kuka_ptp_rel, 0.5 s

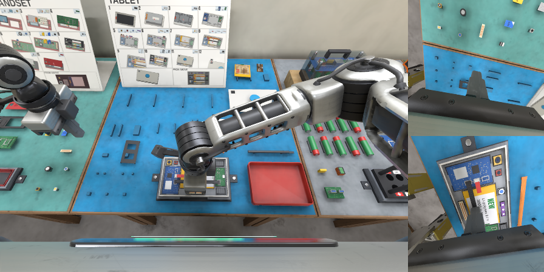R joints 71 10 -108 110 -116 77 17, 268 19 32, 0 1 -100, 100 -2 0, 0. L joints 89 74 -107 113 82 -73 -50, 374 340 112, 0 0 -100, 100 0 0, 0. Torso joints 462. Base. Head 0 58. Camera 109 0 519, 53 0 -85, 0 -100 0

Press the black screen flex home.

R: PTP_REL {A1 -0.84, A2 -0.12, A3 -0.68, A4 -0.94, A5 -0.87, A6 -0.73, A7 -0.30}
R: GRIP(0.2)
L: PTP_REL {A1 0.03, A2 -0.07, A3 0.03, A4 -0.13, A5 0.10, A6 -0.06, A7 -0.08}
L: GRIP(0.1)
